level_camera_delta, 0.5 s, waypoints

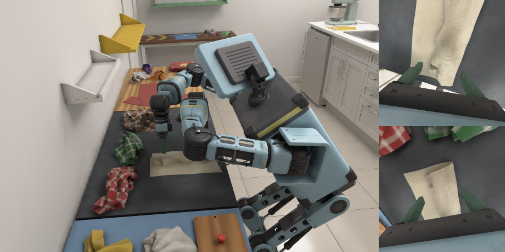R -146 732 1198, 2 98 -18, -8 18 98, 89. L 13 727 1202, 2 99 -17, -9 17 98, 91. Base. Camera 1600, -2 46 89, 100 4 0

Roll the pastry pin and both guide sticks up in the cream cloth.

R500510498500500500497 L500512506501500500497 B500499500
